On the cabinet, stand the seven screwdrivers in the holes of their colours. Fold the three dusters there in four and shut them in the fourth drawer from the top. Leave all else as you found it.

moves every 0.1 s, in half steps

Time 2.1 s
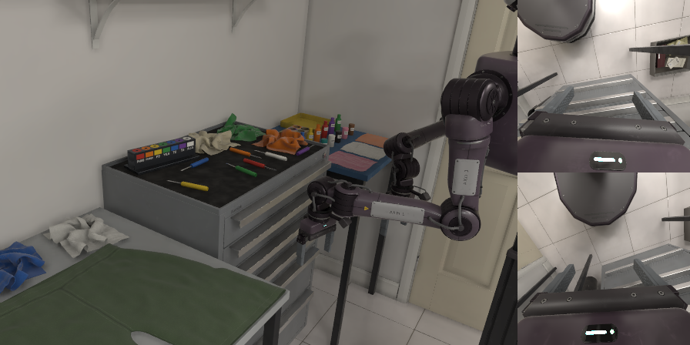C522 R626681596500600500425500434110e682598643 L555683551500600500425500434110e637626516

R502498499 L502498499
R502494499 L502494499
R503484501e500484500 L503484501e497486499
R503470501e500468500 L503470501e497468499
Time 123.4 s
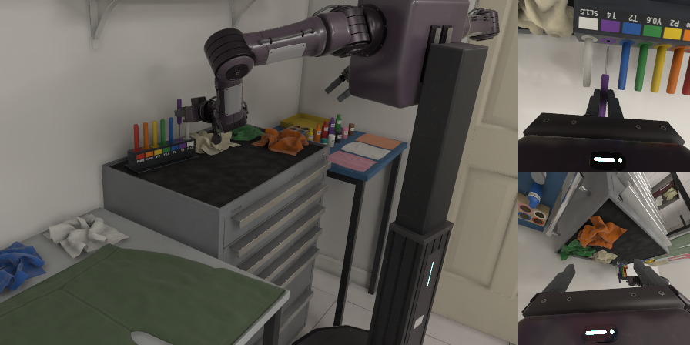C522 R576591676428567483523500403110e697521670 L445599622429525566432500427013e489535515

L504498498501500502500
hold
hold
hold
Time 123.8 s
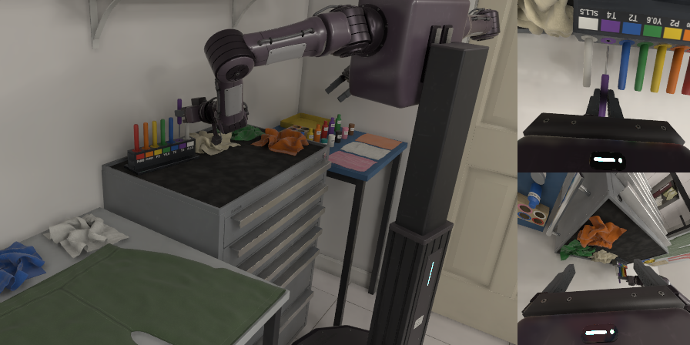C522 R576591676428567483523500403110e697521670 L445599622429524566432500427013e488535516

L500502500
L502504499
L504506498
L504508498
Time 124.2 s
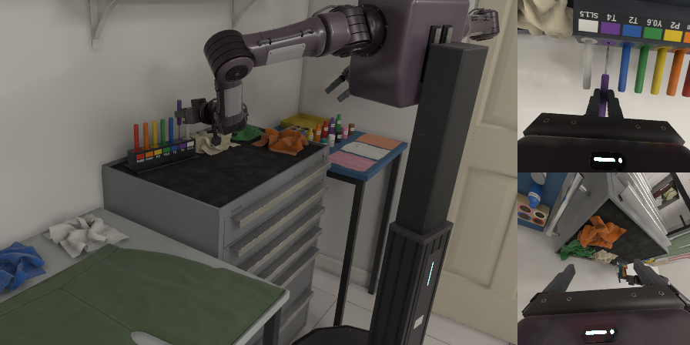C522 R576591676428567483523500403110e697521670 L445601622429524566432500427013e488536516

L502510499
L502510499
L502508499
L502508499
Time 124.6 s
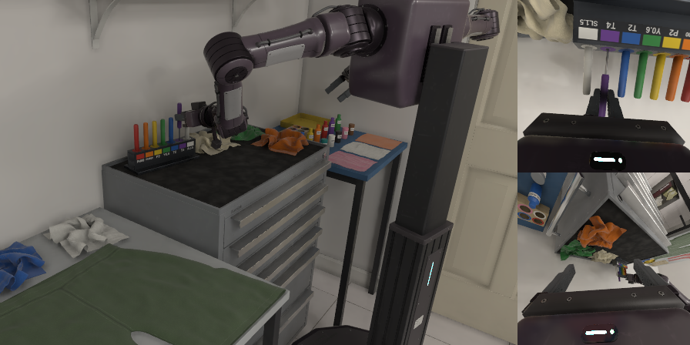C522 R576591676428567483523500403110e697521670 L445603622429524566432500427013e488537517

L501510497
L503510496
L504510498
L502510499
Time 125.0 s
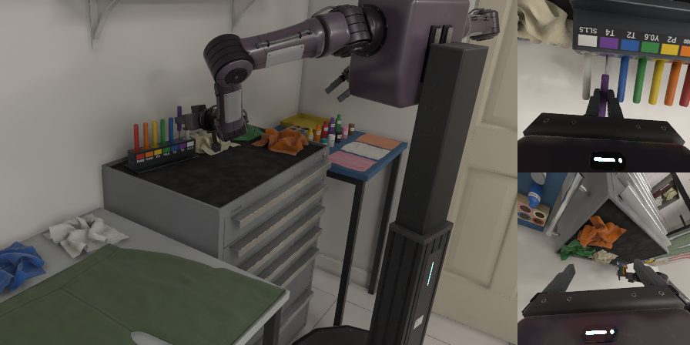C522 R576591676428567483523500403110e697521670 L445606622429524566432500427013e488538519

L502508499
L501508497
L501510497
L502510499
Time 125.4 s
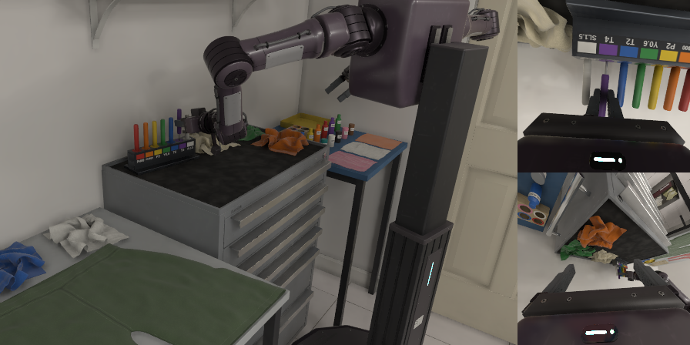C522 R576591676428567483523500403110e697521670 L445608622429524566432500427013e488539520

L502510499
L502510499
L502508499
L503508496
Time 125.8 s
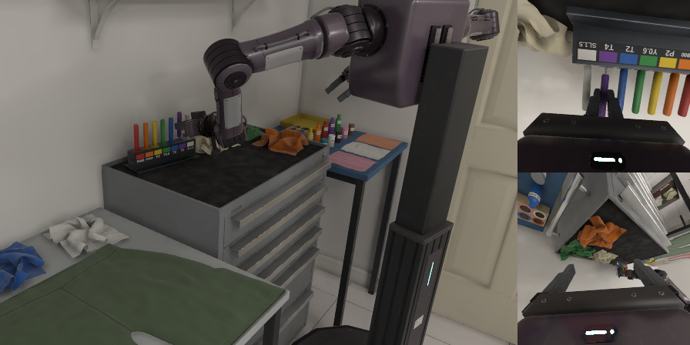C522 R576591676428567483523500403110e697521670 L445611622429524566432500427013e488541521

L503510496
L502510499
L502508499
L502506499
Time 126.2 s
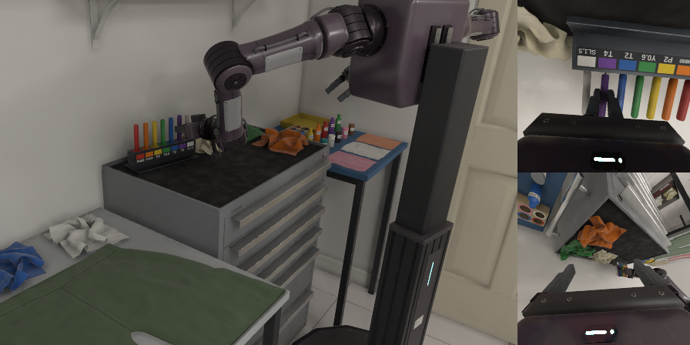C522 R576591676428567483523500403110e697521670 L445613622429524566432500427013e488542522

hold
hold
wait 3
L502496499
hold
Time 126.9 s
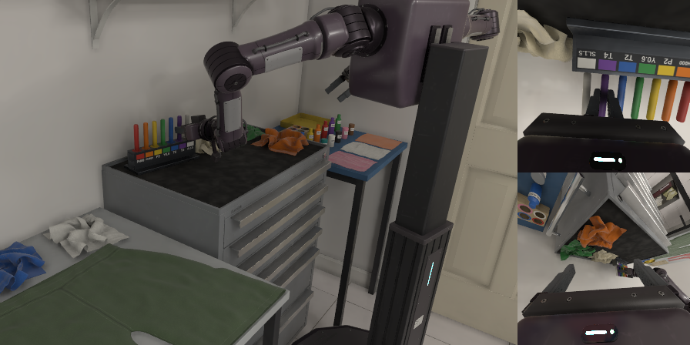C522 R576591676428567483523500403110e697521670 L445613622429524566432500427013e488542522

hold
hold
L504498498500500500510
L504498498500500500508
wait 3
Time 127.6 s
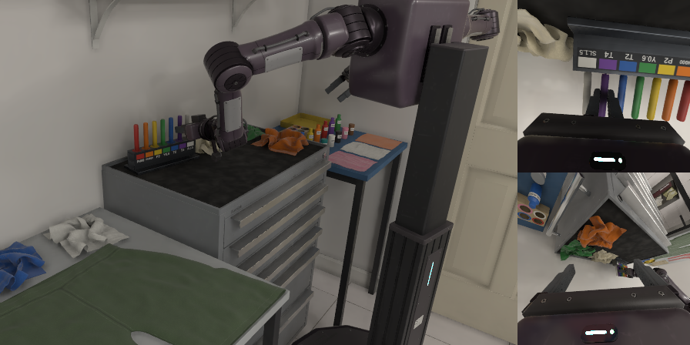C522 R576591676428567483523500403110e697521670 L445613622429524566432500427019e488542522

hold
hold
hold
L509496491
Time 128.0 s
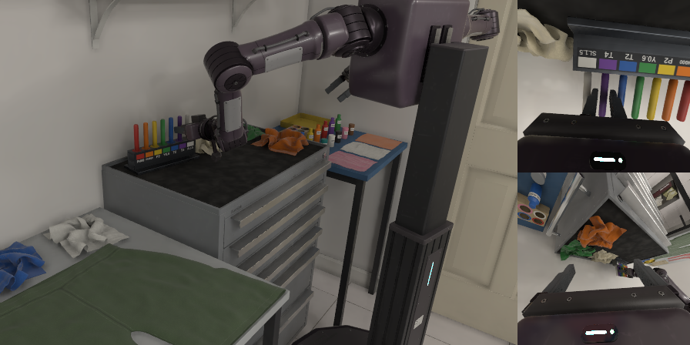C522 R576591676428567483523500403110e697521670 L445613622429524566432500427021e488542522

L519492480
L530486472499500498500e502484483
L536484466495500496505
L533486468490500490500
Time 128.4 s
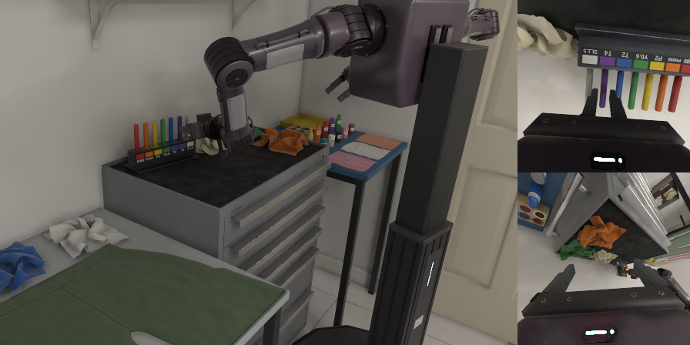C522 R576591676428567483523500403110e697520670 L451611617429527566432500427021e489539518

L528492473483500482509
L528492476481500478500
L528494476481500478511
L523494480483500482500
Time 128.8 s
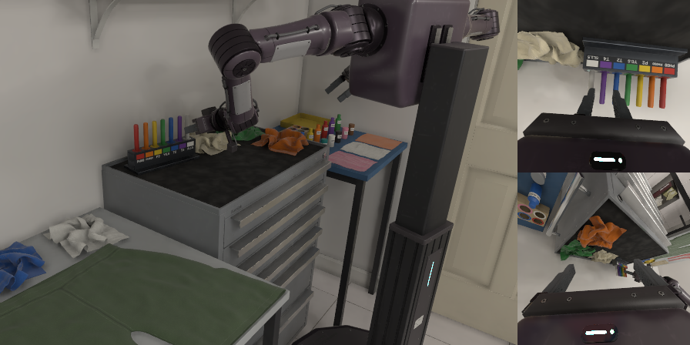C522 R576591676428567483523500403110e697521670 L456609611434543561432500427032e492530507

L516494484488500486500
L510498490493500492500
L504498495
hold
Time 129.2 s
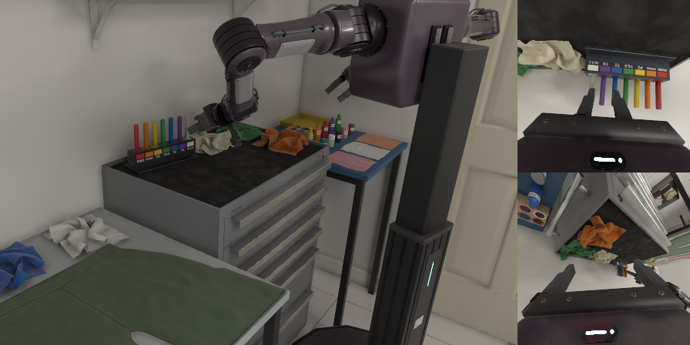C522 R576591676428567483523500403110e696521670 L459609609438553558432500427032e494528504

hold
B499500501
B493496511
B482490527
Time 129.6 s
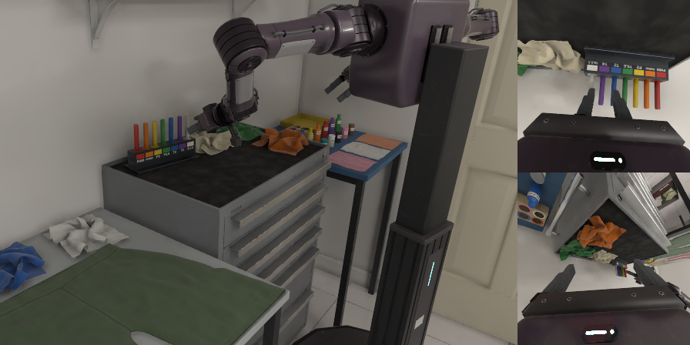C522 R575591676428567482524500403110e697521671 L459609607437553557433500426032e496527502

B471483544
B464478555
B461476558
B464478553
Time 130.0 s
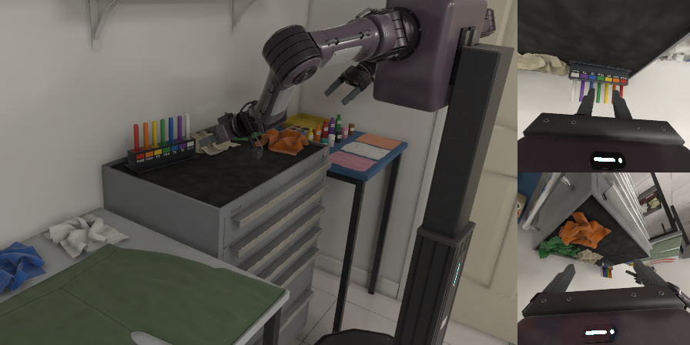C522 R576591665431567473537500407110e697520678 L470609581430553548444501417032e525527480

L497502506 B472483542
B484490526
hold
hold
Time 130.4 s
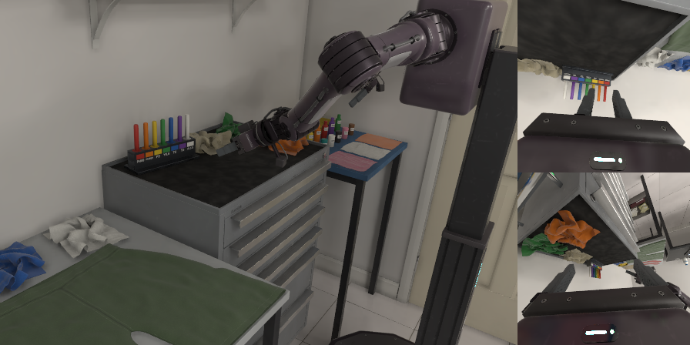C522 R579591658434566465547500412110e695521683 L483608563425553540453500412032e542528470

hold
hold
hold
hold
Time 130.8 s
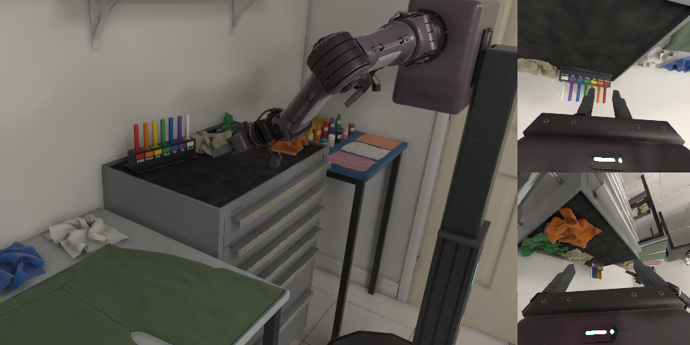C522 R577591658434567465547500412110e696520683 L480609563426553540453500412032e541527470

hold
hold
hold
hold
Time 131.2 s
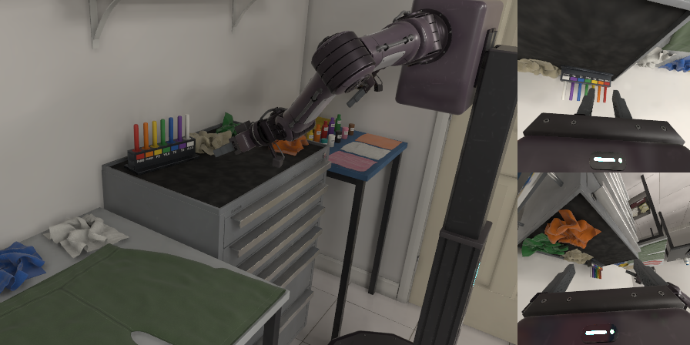C522 R578591658434567465547500411110e695521683 L481609564425553540453500412032e541528471

R498504501504498498496 L511500512496504497500
R497508504504494495489 L526502527493508495500
R492514511507492492500 L537506546490510490500
R486520517509490488483 L543508561486514487500
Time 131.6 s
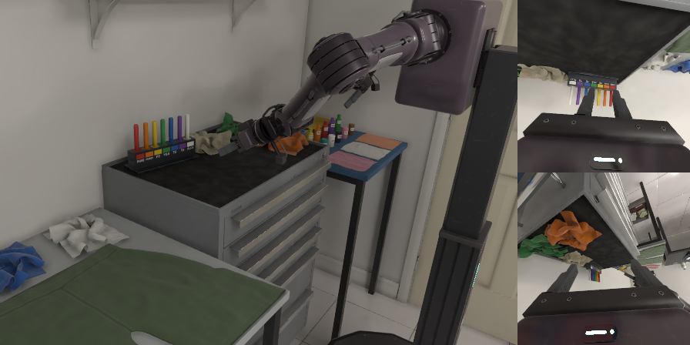C522 R576593660438570465550501413099e692522685 L486610569430558541448498414032e539529473

R483524519511488487500 L547510572482516485500
R481526520513488486491 L552512578481518483500
R481526520515486485500 L557510578480520481500e448514575
R483524519515486485491 L557512574479520482500e444514586
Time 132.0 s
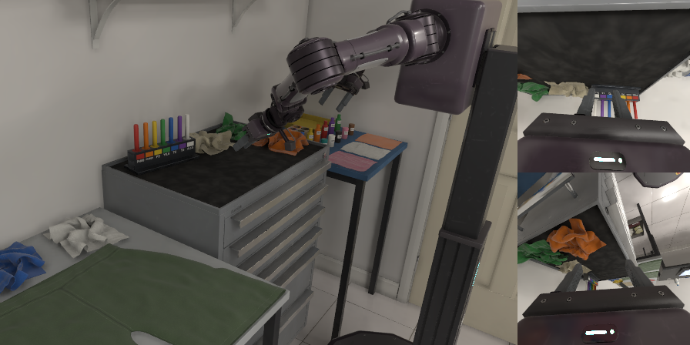C522 R571599664450580467559503419081e680527690 L497613587444572541436494423032e530532484

R483524519513486486500 L557510574480518484500e447516598
R481526520513486486491 L559510573479518482500
R481526520514486483500 L557510574479518482500
R481524520514486483491 L558510575479518482500
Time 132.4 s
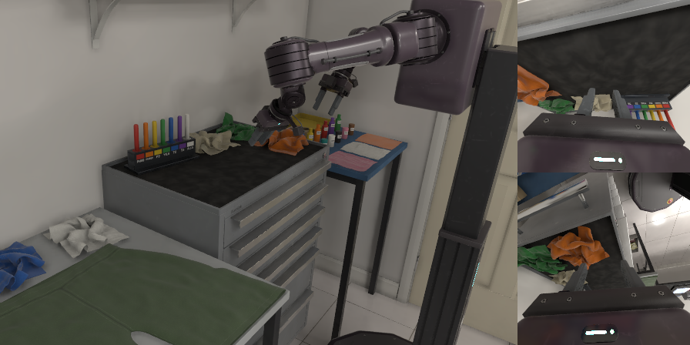C522 R567605669463588470568503426062e666530694 L509615604460584536425492434032e520536507

R483526519515488485500 L557510574480520481500e482506615
R483524519513488486491 L557510574480520481500e491502617
R483524519513486486500 L559510573480520484500e501504618
R481524520515486485491 L559508573480518484500e511506615
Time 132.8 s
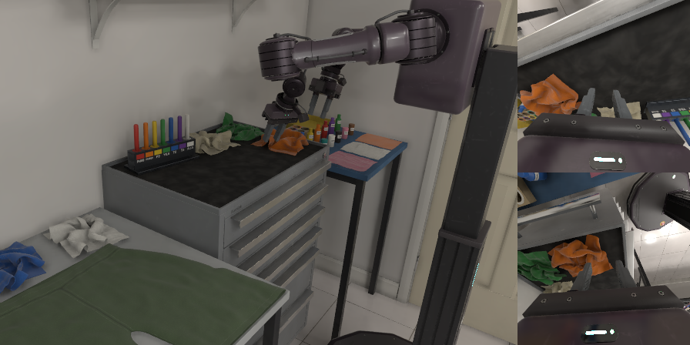C522 R562611674476594476575502434044e652531695 L521617621477594527415494447032e518537533

R481524520515486485500 L557508574481518483500e521504612
R482528517513486486500 L556510572481518483500e529490614
R482540508512486489500 L554516568482518485500e539490611
R484550500512484493500 L550522566487514489500e548502599
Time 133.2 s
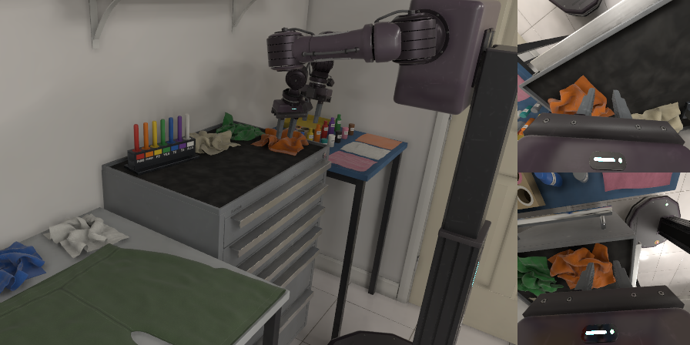C522 R558618678489598483582500443035e637533693 L533620638492599514408498460032e524536558

R487550493511486494500 L542532555494508494500
R489542492509490495500 L530538538
R491530491505492497500 L520532523
R494520494504494498500 L513522516
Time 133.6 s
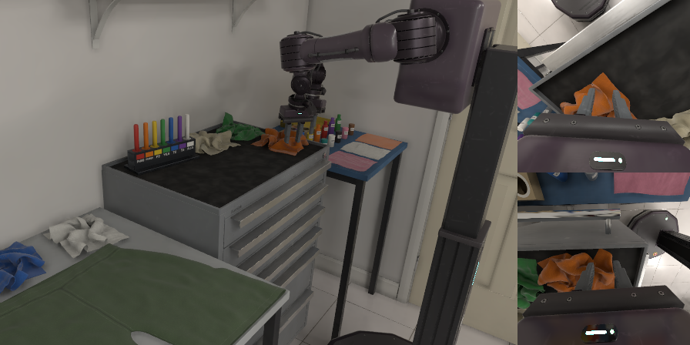C522 R555628678494599488587500450035e629536690 L540627648495599511407500464032e532539570

R498510496
L503502501500500500500
hold
hold
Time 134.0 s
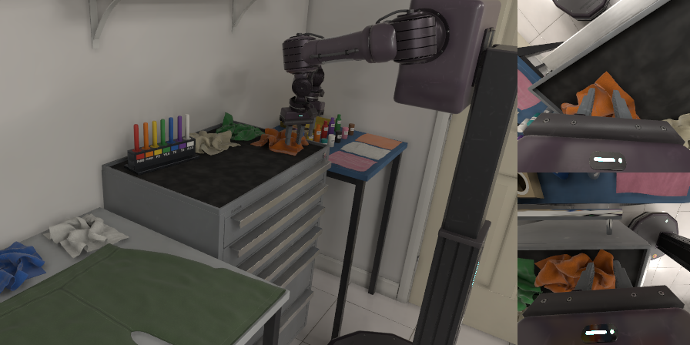C522 R555630677495599489588499452035e628536689 L542630650495599511407500464032e534540572

hold
hold
R502498495 L499498494
hold
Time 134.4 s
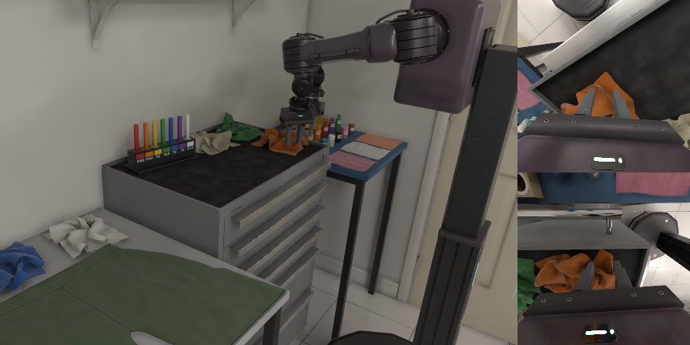C522 R555630677494599489588499452035e628536689 L541630650495599511407500464032e534540571

hold
R501496497 L502498495
hold
hold
R503506496 L501506493500498500500
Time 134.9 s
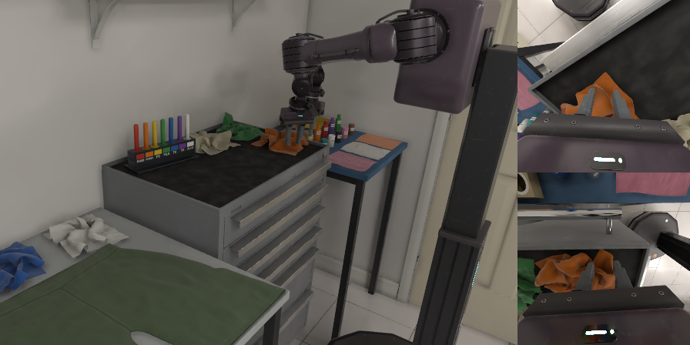C522 R555630677494599489588500452035e628536689 L541630649495599511407500464032e533540571

R503514496503498501503 L503514489500496500500
R503520496 L504518486500496500500
R501522497 L503520485500496500500
R501522497 L500522488500496500500
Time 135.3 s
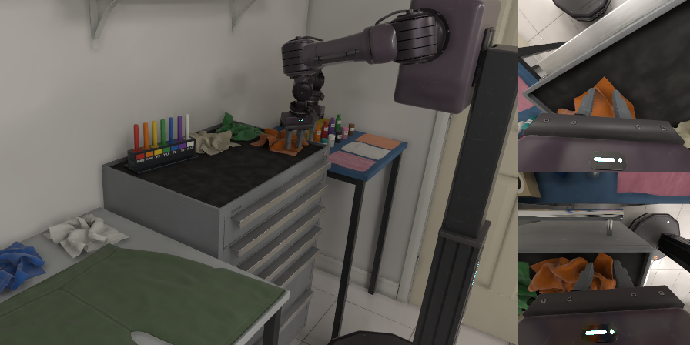C522 R555634677494599490588500452038e628538689 L542634647495599511408500461032e533543570

R501518497 L501520493
R503514496 L502516495
R503510496 L503512496
L501504497
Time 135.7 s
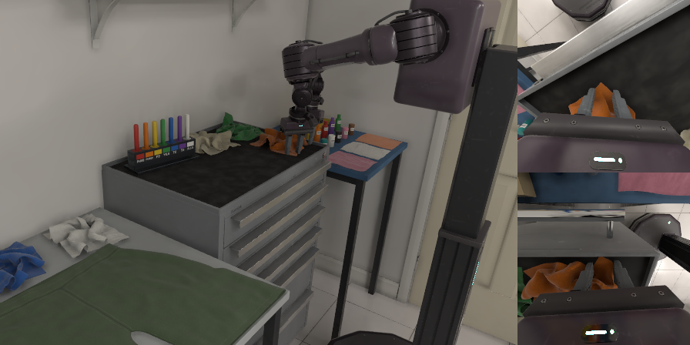C522 R555638677494599490588500452038e627540688 L542638647495599511408500460032e534545570

hold
hold
hold
R501500497
R501502497 L501502497
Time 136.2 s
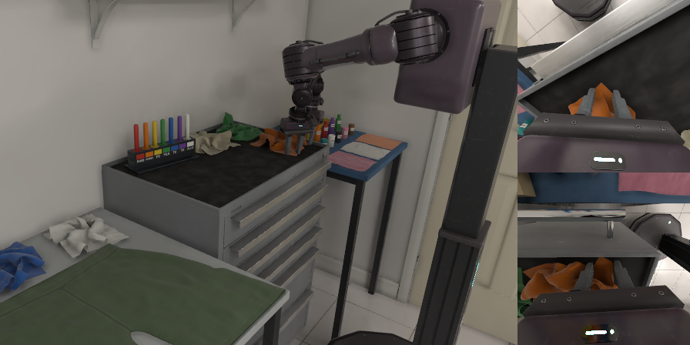C522 R555638677494599490588500452038e627540688 L542638647495599511408500460032e534545570

hold
hold
R501502497 L501500497
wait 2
R501502497500500500492 L501502497500500500495
hold
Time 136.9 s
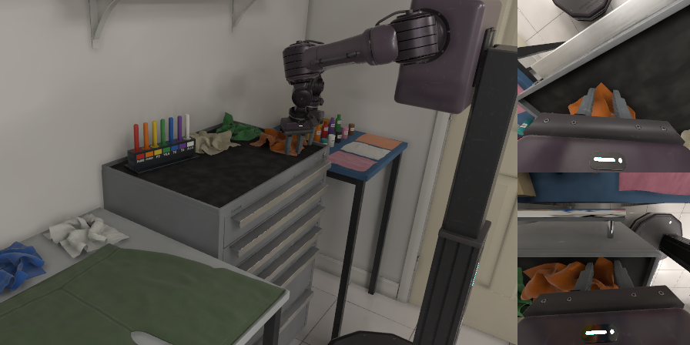C522 R555638677494599490588501452038e627540688 L542638647495599511408500460032e534545570

hold
hold
R503504496
hold
R503502496499500498494 L500502496500500500494
